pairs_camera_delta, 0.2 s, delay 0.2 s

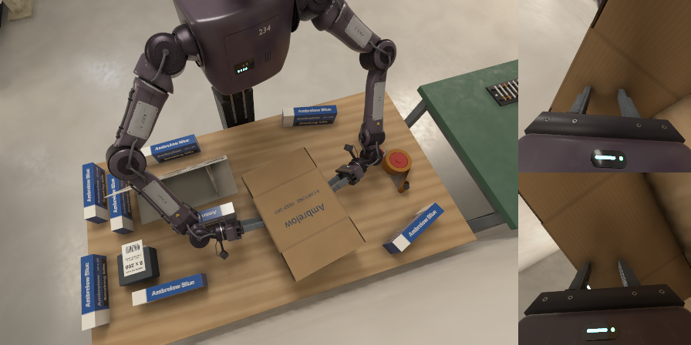R -1 177 922, 96 -21 17, -19 -7 98, 51. L 270 59 988, -80 59 -11, -19 -8 98, 50. Base. Camera 1069, -3 -38 -92

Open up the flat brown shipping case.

R: position x=+22 y=-15 z=-7 rotation rx=+0.2 ry=-0.6 rz=-0.2 grip=-1 | L: position x=-4 y=-2 z=-15 rotation rx=-0.3 ry=-0.4 rz=+0.2 grip=+1 | base forward=+0 left=+0 turn_left=+0.0
